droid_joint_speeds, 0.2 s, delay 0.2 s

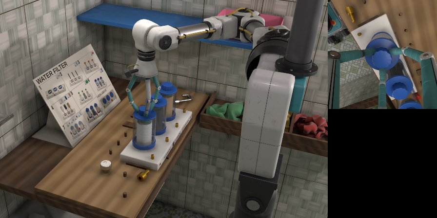R joints 72 70 -77 129 83 -90 112, 453 -307 978, 0 2 -100, 57 -82 -1, 37, tips 0 -25 198, 20 12 199, -22 13 198. Torso joints 427. Base. Camera -25 841 1702, 29 -82 -50, -93 -36 5

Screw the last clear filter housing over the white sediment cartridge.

[0.02, 0.00, -0.02, -0.02, 0.04, 0.02, 1.53, 0.88, 0.000, 0.000, 0.000, 0.000, 0.000, 0.000, 0.000, 0.000, 0.000, 0.003, 0.000, 0.000, 0.00]
